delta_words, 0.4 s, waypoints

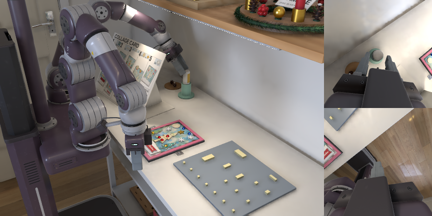R -86 597 745, 1 100 1, 8 1 -100, 0. L 85 582 1418, 53 84 -16, -28 -1 -96, 47. Base. Camera 1495, -1 48 88, 100 3 0

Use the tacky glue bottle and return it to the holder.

R right 0 tipaway 0 L right 14 down 22 near 4 ccw 1 B500500500
